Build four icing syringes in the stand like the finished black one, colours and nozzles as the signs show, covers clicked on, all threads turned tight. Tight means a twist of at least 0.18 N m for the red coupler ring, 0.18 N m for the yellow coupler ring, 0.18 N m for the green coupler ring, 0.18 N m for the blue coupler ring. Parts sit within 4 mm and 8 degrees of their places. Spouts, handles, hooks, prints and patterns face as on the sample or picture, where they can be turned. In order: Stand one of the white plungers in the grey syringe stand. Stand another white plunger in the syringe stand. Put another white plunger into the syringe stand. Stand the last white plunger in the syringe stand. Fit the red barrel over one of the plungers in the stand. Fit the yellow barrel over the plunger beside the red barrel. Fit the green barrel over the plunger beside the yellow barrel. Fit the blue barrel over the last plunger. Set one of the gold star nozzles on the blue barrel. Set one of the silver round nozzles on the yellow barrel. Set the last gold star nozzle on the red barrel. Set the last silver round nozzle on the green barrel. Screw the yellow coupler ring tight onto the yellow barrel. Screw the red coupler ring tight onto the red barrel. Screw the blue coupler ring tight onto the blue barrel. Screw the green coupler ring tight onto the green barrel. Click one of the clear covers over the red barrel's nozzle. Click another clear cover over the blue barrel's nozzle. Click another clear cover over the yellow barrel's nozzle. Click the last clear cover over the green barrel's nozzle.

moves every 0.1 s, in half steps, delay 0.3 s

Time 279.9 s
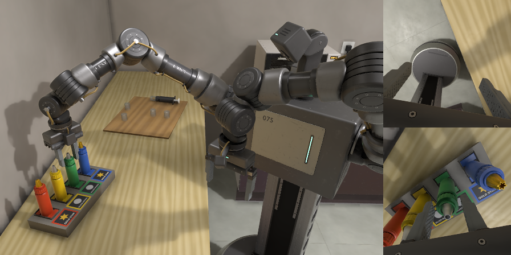C530 R399651459500600500552500585043e453562493 L527634407500600500421500562110e583545380

R501498498500388500500e500498500
R500500500500388500500e500500500
R502502501500390500500e499502502
R502500501500390500500e500500500
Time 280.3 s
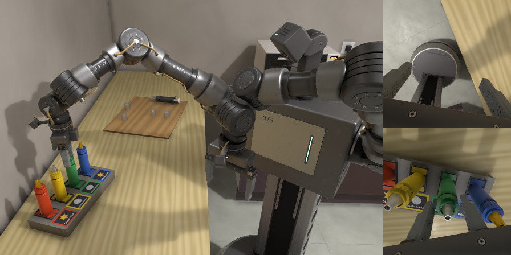C530 R399651459500600500475500597043e454562493 L527634407500600500421500562110e583545381

R500498500500388500500e500498500
R500498500500388500500e498500499
R500500500500388500500e498502499
R500500500500390500500e501500498
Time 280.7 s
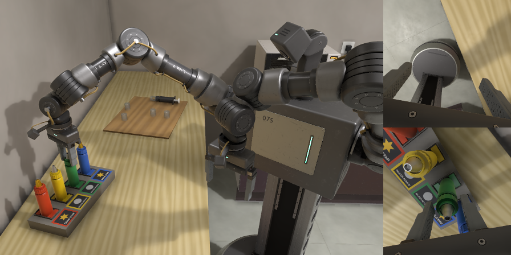C530 R399651459500600500413500549043e454562493 L527634407500600500421500562110e583545381

R500500500500398500500e501498498
R502498501500432500500
hold
R501500498
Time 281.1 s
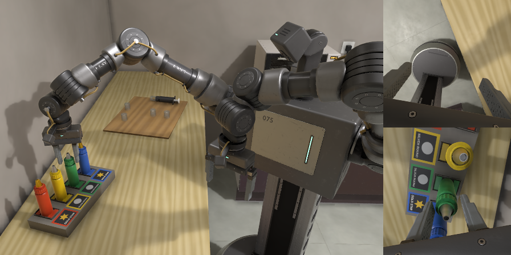C530 R399651459500600500404500473043e454562493 L527634407500600500421500562110e583545380

R501500498500500500460
R500500500500500500460
R500500500500500500460
R500500500500500500466
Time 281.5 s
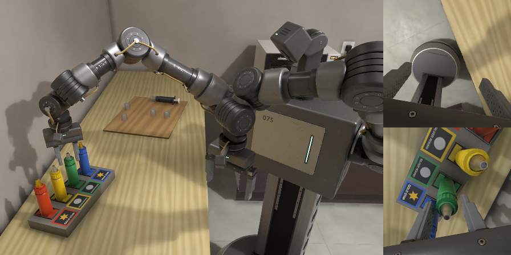C530 R399651459500600500411500453043e454561493 L527634407500600500421500562110e583545380

hold
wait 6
R500500500500544500500
R500500500500590500500
R500500500500610500500
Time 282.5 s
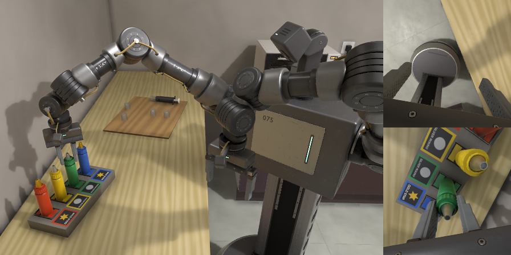C530 R399651459500600500412500453032e454561493 L527634407500600500421500562110e583545380

R500500500500610500500e484524514
R500500500500610500500
R500500500500610500500
R500500500500612500500
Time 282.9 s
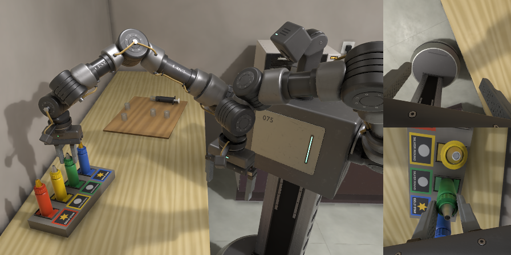C530 R399651459500600500400500502032e452563494 L527634407500600500421500562110e583545380

R501500498500612500500
R501500498500612500500
R500500500499610502500
R500500500499610502500e497506505
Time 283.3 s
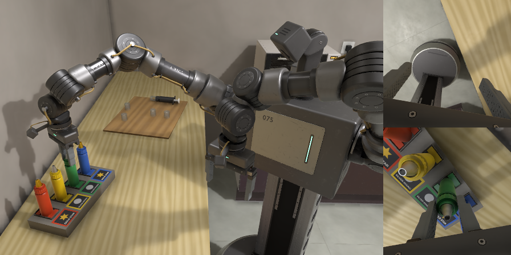C530 R399651459500600500431500573032e450568496 L527634407500600500421500562110e583545380

R500500500500612500500
R501500498500612500500e502498501
R501500498499612502500e502494501
R501500498499612502500
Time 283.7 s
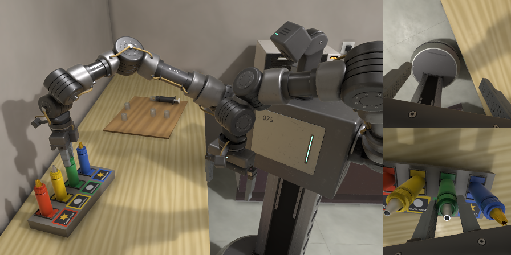C530 R399651459500600500504500600032e448571497 L527634407500600500421500562110e583545380

R500500500499612502500e501500503
R498500499498612499500
R498500499498610499500e499500502
R500500500499610502500e501496503
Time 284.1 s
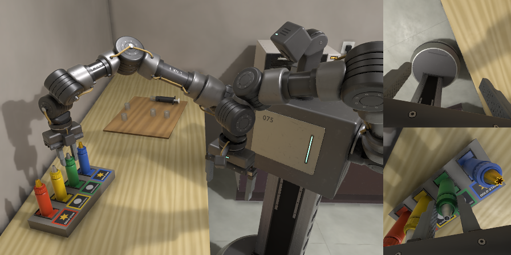C530 R399651459500600501575500567032e448571497 L527634407500600500421500562110e583545380

R500500500501610503500e504494502
R500500500499612502500
R498500499500612500500e500500500
R498500499500612500500
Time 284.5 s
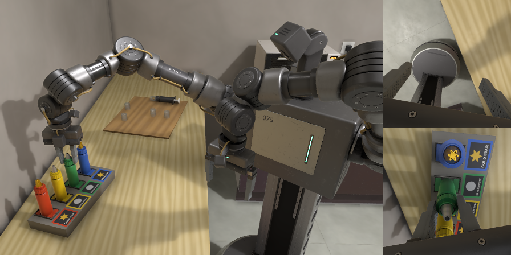C530 R399651459500600500600500493032e448571497 L527634407500600500421500562110e583545380

R500500500500604500500e500498500
R500500500499566502500
hold
hold
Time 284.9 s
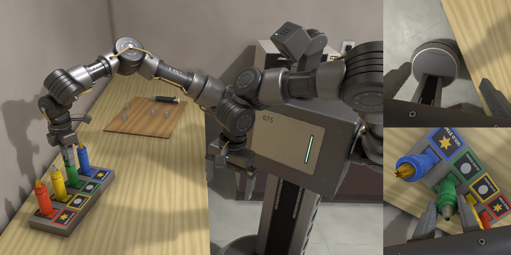C530 R399651459500600500564500423032e448571497 L527634407500600500421500562110e583545380

R500498500502500501500
hold
hold
R500500500500500500500
